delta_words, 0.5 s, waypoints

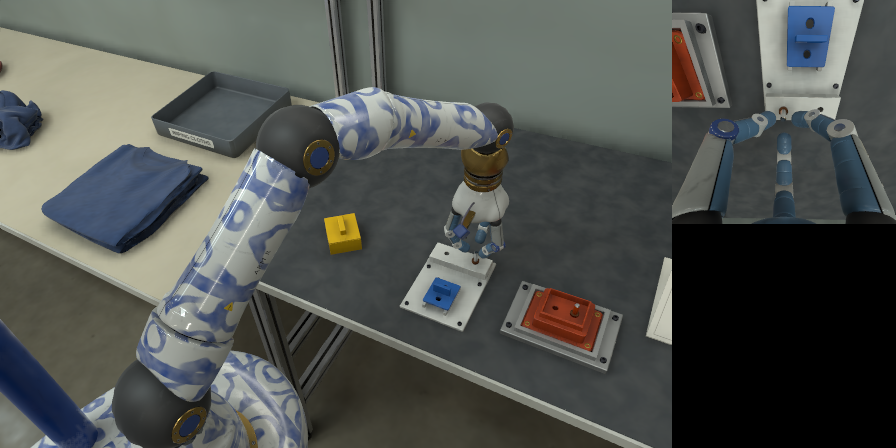R 178 738 682, 1 100 0, -50 0 87, 22, tips 0 -19 147, 16 9 146, -16 9 146. Base. Camera 810, -7 69 72, 99 10 0

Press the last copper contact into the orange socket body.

R right 1 down 21 near 1 close 18t500510500i492496501m507496501 B500500500
